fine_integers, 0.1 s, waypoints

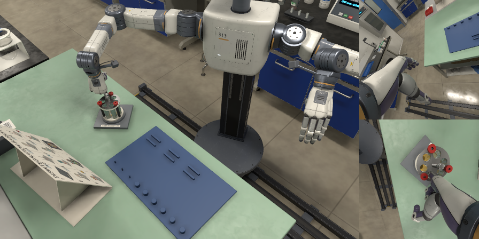R 346 -537 117, -71 -30 -63, 58 24 -78, 60, tips 15 17 107, 26 142 98, 5 41 64, -10 38 59, -21 38 54. L 448 330 258, 0 0 -100, -100 0 0, 96, tips 15 12 123, 21 -105 124, 4 -107 125, -13 -106 122, -28 -105 102. Base. Camera 1176 218 1008, -61 -29 -74, -37 93 -6
34569,-53686,11660,-13767,-20587,9858,5988,1546,1651,10680,2635,14224,9819,516,4056,6424,-983,3765,5913,-2112,3767,5431,44791,32986,25755,-22210,22209,26,9600,1475,1216,12296,2083,-10535,12370,365,-10664,12513,-1291,-10643,12153,-2771,-10473,10197,0,0,0

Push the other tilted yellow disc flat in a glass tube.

34540,-53766,10526,-14320,-21702,8467,5884,1544,1637,10679,2564,14026,10097,515,4071,6449,-1015,3773,5928,-2132,3860,5521,44777,32950,25728,-22308,22269,-93,9600,1477,1225,12330,2085,-10537,12369,371,-10719,12508,-1288,-10591,12144,-2771,-10487,10208,7,6,1
